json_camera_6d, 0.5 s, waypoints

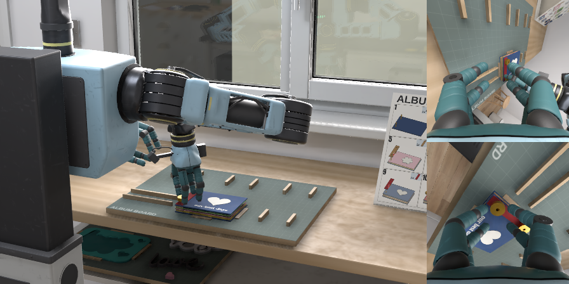R -61 129 1764, 8 94 33, -31 -29 91, 31, tips 18 -24 131, 19 24 131, -19 24 131, -19 -23 131. L -171 30 1887, 73 67 -9, 55 -66 -51, 31, tips 19 23 131, 19 -24 131, -19 -24 131, -19 24 131. Base. Camera 1513, -1 -95 -30
{"right": {"position": [-0.061, 0.129, 1.764], "rotation": [-0.948, 0.177, -0.265, -0.308, -0.287, 0.907], "gripper": 0.031, "thumb": [0.018, -0.024, 0.131], "index": [0.019, 0.024, 0.131], "middle": [-0.019, 0.024, 0.131], "ring": [-0.019, -0.023, 0.131]}, "left": {"position": [-0.171, 0.030, 1.887], "rotation": [0.405, -0.323, 0.855, 0.547, -0.664, -0.510], "gripper": 0.031, "thumb": [0.019, 0.023, 0.131], "index": [0.019, -0.024, 0.131], "middle": [-0.019, -0.024, 0.131], "ring": [-0.019, 0.024, 0.131]}, "base": [0.000, 0.000, 0.000]}

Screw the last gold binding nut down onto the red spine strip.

{"right": {"position": [-0.063, 0.127, 1.769], "rotation": [-0.784, 0.270, -0.559, -0.617, -0.234, 0.751], "gripper": 0.031, "thumb": [0.018, -0.024, 0.132], "index": [0.019, 0.024, 0.130], "middle": [-0.019, 0.023, 0.131], "ring": [-0.019, -0.023, 0.131]}, "left": {"position": [-0.171, 0.030, 1.887], "rotation": [0.405, -0.323, 0.855, 0.546, -0.665, -0.510], "gripper": 0.031, "thumb": [0.019, 0.024, 0.131], "index": [0.019, -0.024, 0.132], "middle": [-0.019, -0.024, 0.131], "ring": [-0.019, 0.024, 0.131]}, "base": [0.000, 0.000, 0.000]}
